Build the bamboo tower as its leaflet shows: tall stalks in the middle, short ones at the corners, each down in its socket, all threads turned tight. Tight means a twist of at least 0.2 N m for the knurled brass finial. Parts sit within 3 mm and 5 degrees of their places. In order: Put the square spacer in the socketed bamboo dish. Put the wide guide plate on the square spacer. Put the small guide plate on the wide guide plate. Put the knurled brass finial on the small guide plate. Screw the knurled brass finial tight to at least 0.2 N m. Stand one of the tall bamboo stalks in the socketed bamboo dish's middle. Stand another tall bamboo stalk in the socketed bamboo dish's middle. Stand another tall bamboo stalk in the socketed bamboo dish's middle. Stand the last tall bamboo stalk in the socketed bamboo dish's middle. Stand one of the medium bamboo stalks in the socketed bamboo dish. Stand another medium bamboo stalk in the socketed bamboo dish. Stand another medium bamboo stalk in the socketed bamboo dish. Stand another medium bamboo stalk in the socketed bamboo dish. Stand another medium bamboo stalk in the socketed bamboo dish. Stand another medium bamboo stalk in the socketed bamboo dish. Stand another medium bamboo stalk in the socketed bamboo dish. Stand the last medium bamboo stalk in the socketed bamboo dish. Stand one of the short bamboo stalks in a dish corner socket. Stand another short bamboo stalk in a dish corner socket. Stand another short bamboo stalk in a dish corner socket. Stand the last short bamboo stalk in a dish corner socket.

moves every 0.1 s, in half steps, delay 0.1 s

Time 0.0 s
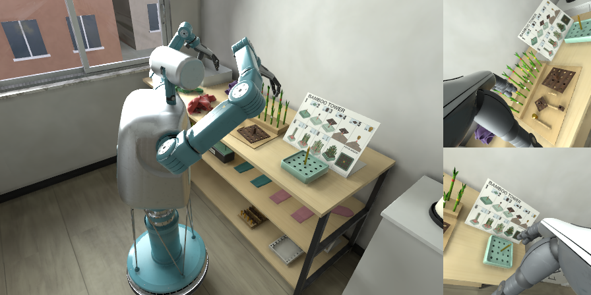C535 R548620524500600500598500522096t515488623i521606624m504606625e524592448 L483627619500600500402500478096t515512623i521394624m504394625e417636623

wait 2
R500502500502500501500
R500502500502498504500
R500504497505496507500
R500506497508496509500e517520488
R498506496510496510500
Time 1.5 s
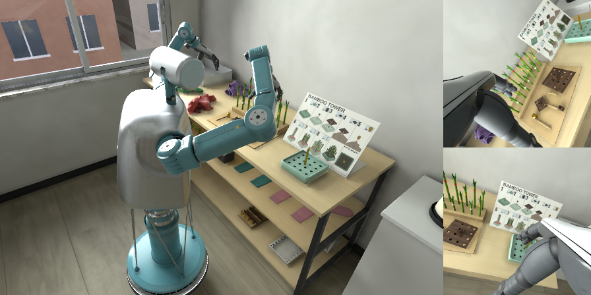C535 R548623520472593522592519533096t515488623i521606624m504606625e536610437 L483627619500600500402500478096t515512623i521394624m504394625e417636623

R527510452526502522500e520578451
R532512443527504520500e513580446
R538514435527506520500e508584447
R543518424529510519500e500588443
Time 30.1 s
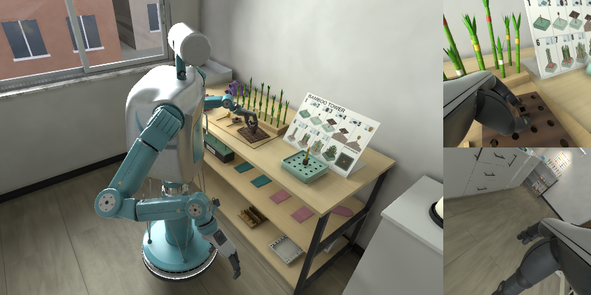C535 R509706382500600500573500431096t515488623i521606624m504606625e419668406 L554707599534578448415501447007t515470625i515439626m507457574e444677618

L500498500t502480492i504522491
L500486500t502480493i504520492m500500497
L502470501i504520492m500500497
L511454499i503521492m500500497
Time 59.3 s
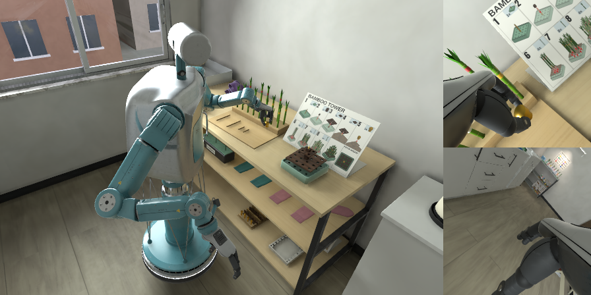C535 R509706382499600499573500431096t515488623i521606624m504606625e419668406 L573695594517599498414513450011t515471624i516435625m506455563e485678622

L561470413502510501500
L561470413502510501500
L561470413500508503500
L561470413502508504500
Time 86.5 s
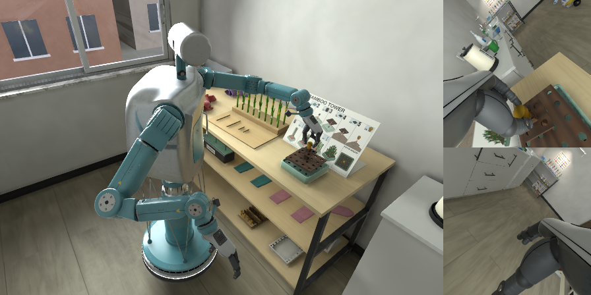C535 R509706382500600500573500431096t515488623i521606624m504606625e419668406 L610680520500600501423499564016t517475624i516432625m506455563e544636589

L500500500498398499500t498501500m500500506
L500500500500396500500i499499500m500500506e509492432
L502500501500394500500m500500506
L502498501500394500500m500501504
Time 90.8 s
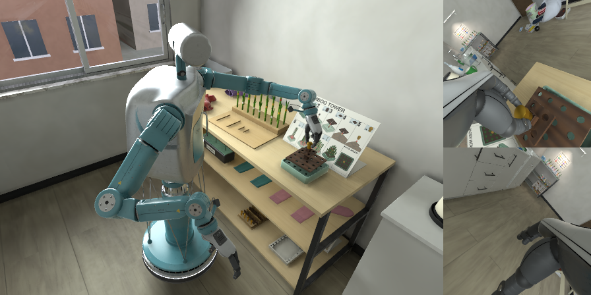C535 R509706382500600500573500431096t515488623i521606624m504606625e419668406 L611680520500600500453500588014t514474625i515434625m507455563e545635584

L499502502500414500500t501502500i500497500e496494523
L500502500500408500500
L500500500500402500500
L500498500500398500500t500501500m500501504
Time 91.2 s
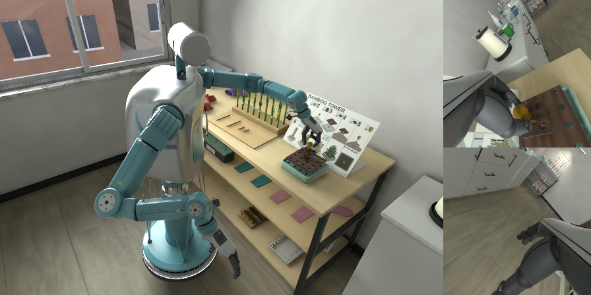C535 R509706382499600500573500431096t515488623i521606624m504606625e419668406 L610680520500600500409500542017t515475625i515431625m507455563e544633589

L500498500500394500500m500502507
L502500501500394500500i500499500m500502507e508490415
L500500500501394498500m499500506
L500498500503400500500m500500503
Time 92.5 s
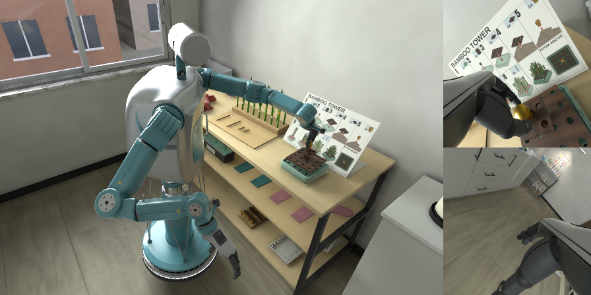C535 R509706382500600500573500431096t515488623i521606624m504606625e419668406 L610680521500600500439500421018t515476625i515430625m506457574e543630553

Li500504500
Lt500500499i500504500
Lt500498499i500502499
Lt501492498i501507498m500500499
Lt501486497i502511497m500500497
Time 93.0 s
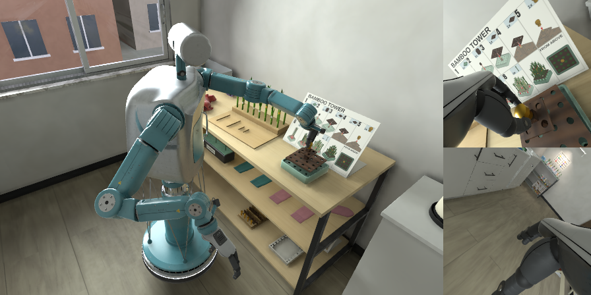C535 R509706382499600500573500431096t515488623i521606624m504606625e419668406 L610680521500600500439500421012t515472624i515434625m506457574e543630553

Lt501485496i502513497
L501500498500518500500m500500497
L503500500500552500500m500500497
L502500501500580500500i502513496m500500497
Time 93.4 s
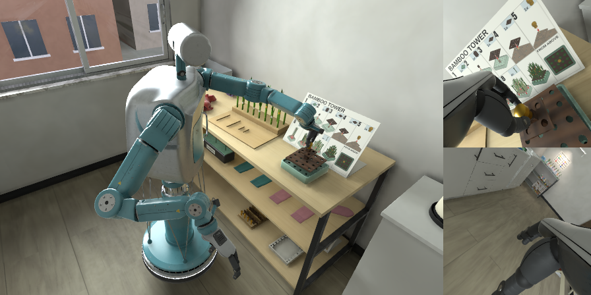C535 R509706381500600500573500431096t515488623i521606624m504606625e419668406 L610680520500600500432500427010t515470624i516434625m507456570e544630555

L502502501500596500500m500500497e512504614
L503502500499602502500
L501500498499604502500t502486496m500500497
L501500498497606500500
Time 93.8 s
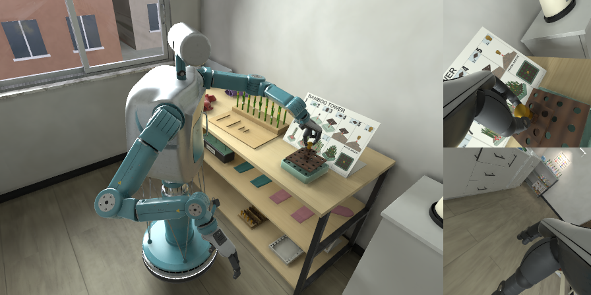C535 R508706382500600500573500431096t515488623i521606624m504606625e419668406 L610680521500600501401500487010t515471624i516435625m507456567e546631577

L501500498497604500500m500500497e491502560
L501500498499600502500e495492537
L501500496500596500500
L501500496498590499500m500499499
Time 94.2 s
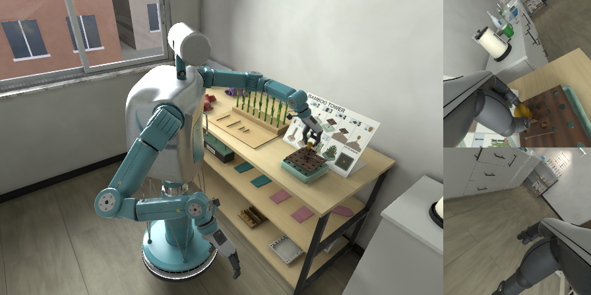C535 R509706382500600500573500431096t515488623i521606624m504606625e419668406 L611680521499600501414499551010t515470624i516435625m507456564e544632589

L501500496498586499500
L501500496500582500500
L501500496500576500500
L498500496499550502500
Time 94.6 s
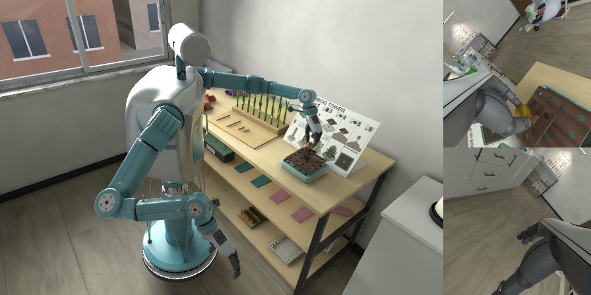C535 R509706382500600500573500431096t515488623i521606624m504606625e419668406 L611680521500600500466500594011t516471624i516436625m507455563e545634584

hold
hold
L498500496503502500500
hold
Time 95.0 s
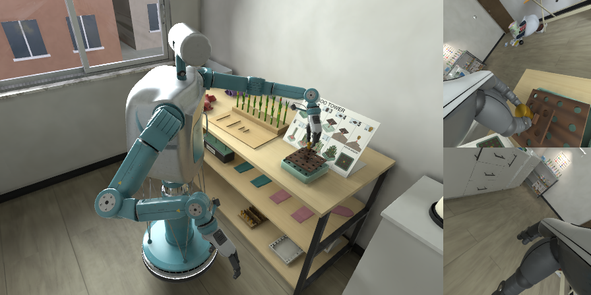C535 R509706382499600500573500431096t515488623i521606624m504606625e419668406 L611680520500600499481501598011t516471624i516436625m507455563e546633576

hold
L495500496t501488497i501508498
L494500498500494500500t500495499i500503499
L494500498502466501500t500501500i500499500
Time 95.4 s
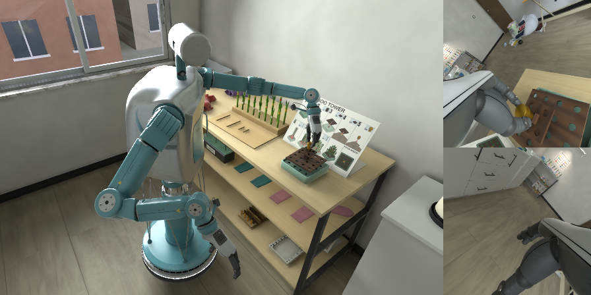C535 R509706382499600500573500431096t515488623i521606624m504606625e419668406 L611680520501600500481500598011t516472624i516436625m507455563e546633576

L494500498500436503500t500501500i500499500e493500572
L496502499499418502500t501501500i500498500
L497502500500414500500t501502500i500498500
L500502500500412500500i500498500e496492520
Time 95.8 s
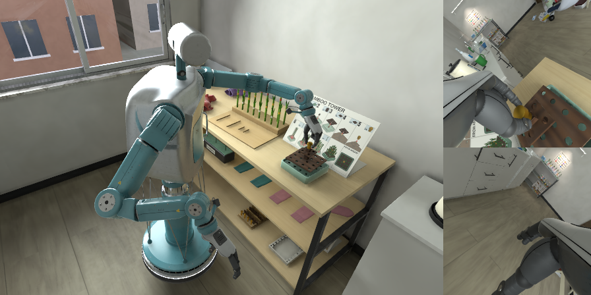C535 R508706382500600500573500431096t515488623i521606624m504606625e419668406 L610680520500600500439500579014t515474624i516434625m507455563e545632587

L500500500498410499500
L500500500498406499500m500500501
L500498500500400500500t500501500m500501504
L502500501500396500500
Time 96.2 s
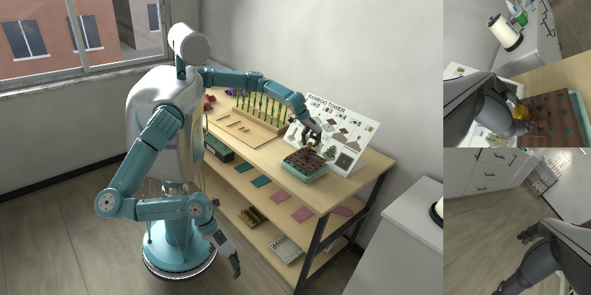C535 R509706382499600500573500431096t515488623i521606624m504606625e419668406 L610680520500600500403500524017t516475625i516432625m507455564e545631588

L502500501500394500500e506494414
L500500500500394500500
L498498499502400501500i500499500m500500504
L498500499502408501500m500500505
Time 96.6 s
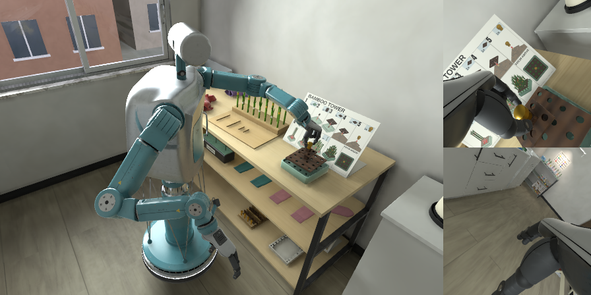C535 R509706382499600499573500431096t515488623i521606624m504606625e419668406 L611680520500600499413500451017t516476624i516432625m507456567e546630571

L497502500502430501500m500500505
L496502502502464501500m500500504
hold
L499500502i499499501
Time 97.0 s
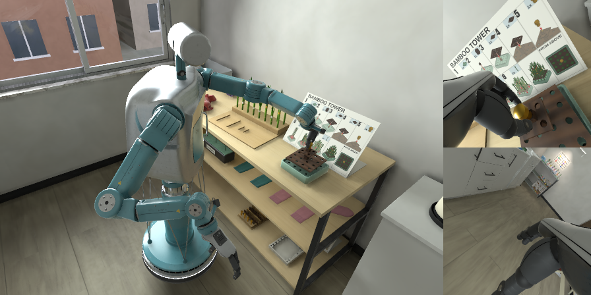C535 R509706381499600500573500431096t515488623i521606624m504606625e419668406 L610680520500600500439500420017t516476624i516431625m507457573e543630553

hold
Lt499495500i499504500
Li500507500
Lt499495500i500507500
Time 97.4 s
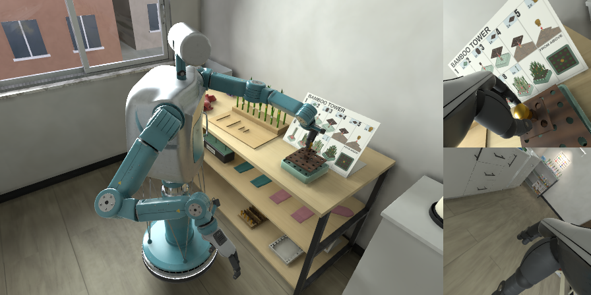C535 R509706382500600500573500431096t515488623i521606624m504606625e419668406 L610680520500600500439500420015t515474625i515432626m507457574e543630552

Lt500495500i500501500
Lt501498499i501505498
Lt501492498i502510497m500500498
Lt501488496i502516495m500500497
Lt501486496i502516495m500500497
L501500498500518500500m500500497
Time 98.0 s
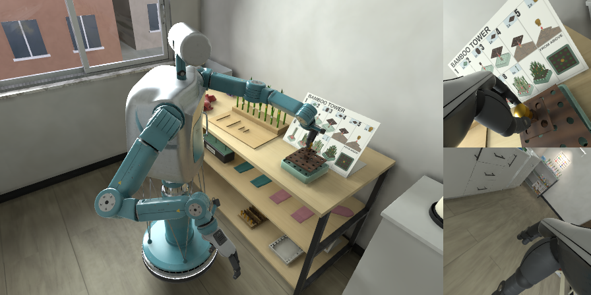C535 R509706382499600500573500431096t515488623i521606624m504606625e419668406 L610680521500600500439500420010t515471624i515435625m507456572e543630552

L500500500500550500500m500500497e519502578
L500500500498576499500m500500497
L500500500500592500500m500500497
L500500500499600502500e503500606
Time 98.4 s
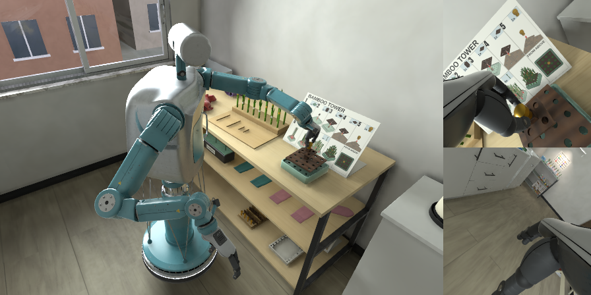C535 R509706382500600500573500431096t515488623i521606624m504606625e419668406 L610680521500600500418500443010t515470624i515435625m507456569e546630566

L500500500499604502500m500500497
L500500500499604502500
L500500500499602502500m500500497
L500500500500600500500e492498540
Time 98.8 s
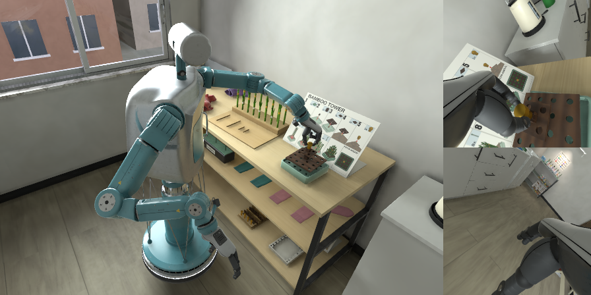C535 R509706382500600500573500431096t515488623i521606624m504606625e419668406 L610680521500600500401500515010t515470624i515435625m507456566e545631585

L500500500498594499500
L501500498497588500500m500499499
L501500498499584502500
L501500498500580500500
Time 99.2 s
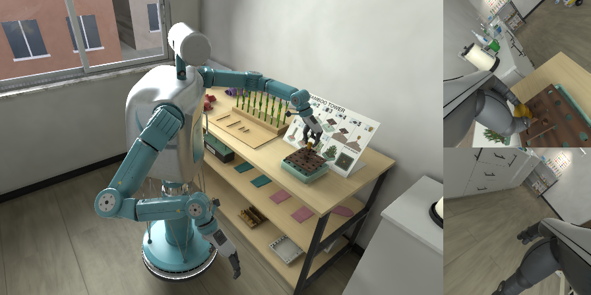C535 R509706382500600500573500431096t515488623i521606624m504606625e419668406 L611680521500600500433500574010t515470624i515435625m507456564e544632590

L501500498501578498500
L498498499501556498500
L498498499500526500500
hold
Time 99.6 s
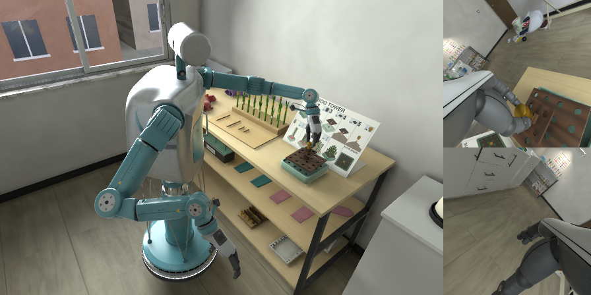C535 R509706382499600500573500431096t515488623i521606624m504606625e419668406 L611680521500600500479500598010t516471624i515436625m507455563e546633577

hold
L498500499t501487497i502513497
L497500497500494500500t500494499i501506499
L498500499501466498500t500500499i500499500
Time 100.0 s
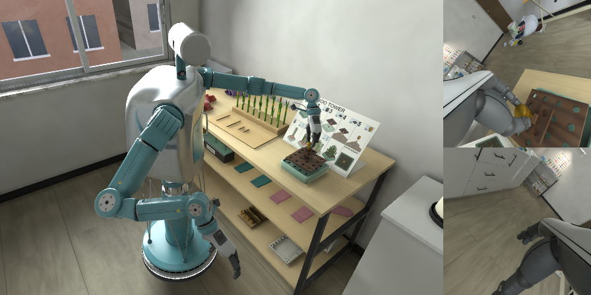C535 R509706382499600500573500431096t515488623i521606624m504606625e419668406 L611680521500600500481500598011t515471624i515436625m507455563e546632576

L498500499501438498500t501501500e494498576
L497500500500422500500t501501500i500498500
L497500500499418502500t501501500i500498500
L499500502497416500500t501502500i500497500
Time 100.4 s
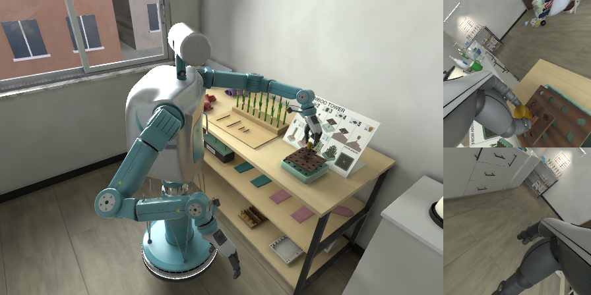C535 R509706382500600500573500431096t515488623i521606624m504606625e419668406 L611680520500600501446499584014t515473624i515434625m507455563e545632587

L502500501497412500500t500502500e500494503
L500500500499408502500t500502500m500500501
L501500498500402500500m500501505
L500500500501396498500m500502507
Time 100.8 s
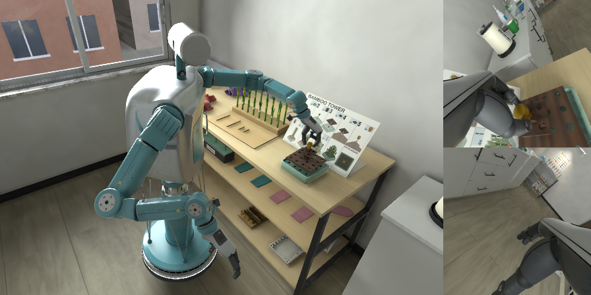C535 R509706382500600500573500431096t515488623i521606624m504606625e419668406 L610680521499600500407499536017t515475624i515431625m507455563e545630589

L500500500501394498500m499501507e506494417
L500500500500394500500m499500506
L500498500500398500500m500500502
L499500502502406501500m500500502
